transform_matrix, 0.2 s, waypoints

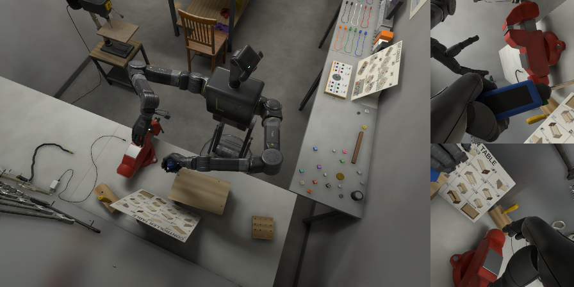R 400 -329 333, 0 -17 -99, 100 0 0, 96, tips 15 -12 123, 21 105 124, 4 106 125, -13 107 121, -28 104 102. L 509 -146 314, 70 -51 -50, 58 81 -2, 4, tips 11 -35 122, 20 -61 123, 5 -46 122, -12 -54 120, -28 -55 109. Base. Camera 710 220 1380, -37 -17 -91, -41 91 -1
right matrix: 0.000 1.000 0.002 0.400 0.985 0.000 -0.172 -0.329 -0.172 0.002 -0.985 0.333; gripper: 0.096; thumb: 0.015 -0.012 0.123; index: 0.021 0.105 0.124; middle: 0.004 0.106 0.125; ring: -0.013 0.107 0.121; little: -0.028 0.104 0.102
left matrix: -0.416 0.581 0.700 0.509 0.280 0.814 -0.509 -0.146 -0.865 -0.015 -0.501 0.314; gripper: 0.004; thumb: 0.011 -0.035 0.122; index: 0.020 -0.061 0.123; middle: 0.005 -0.046 0.122; ring: -0.012 -0.054 0.120; little: -0.028 -0.055 0.109
base: 0.000 0.000 0.000

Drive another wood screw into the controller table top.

right matrix: -0.001 1.000 0.000 0.400 0.985 0.001 -0.172 -0.329 -0.172 0.000 -0.985 0.333; thumb: 0.016 -0.012 0.123; index: 0.021 0.106 0.124; ring: -0.013 0.107 0.122; little: -0.028 0.105 0.102
left matrix: -0.419 0.588 0.692 0.507 0.292 0.809 -0.510 -0.145 -0.860 -0.012 -0.511 0.296; gripper: 0.000; thumb: 0.020 -0.069 0.105; index: 0.020 -0.044 0.117; middle: 0.005 -0.042 0.120; ring: -0.012 -0.051 0.119
base: 0.000 0.000 0.001
